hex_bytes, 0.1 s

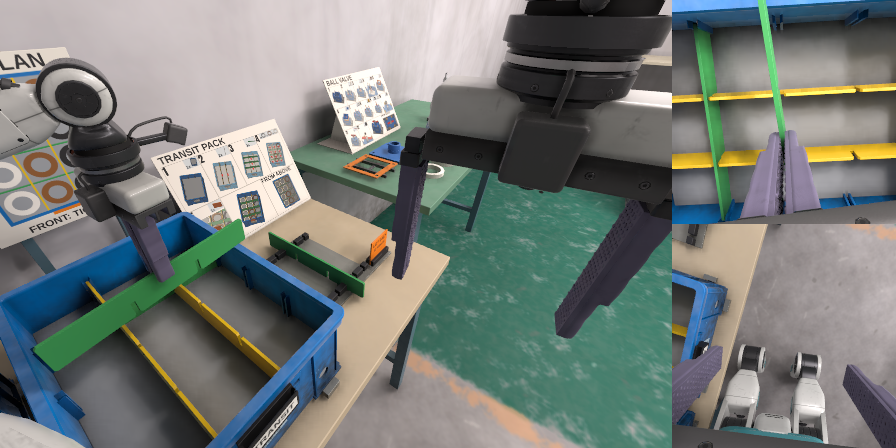R 127 204 186, 0 100 0, 89 0 -47, 128. L -272 331 338, 0 100 0, 84 0 -54, 4. Base. Camera 1292, 0 58 81, 100 0 0

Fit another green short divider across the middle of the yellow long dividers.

8008008008008008000007C97F684180280884BFFF800800800
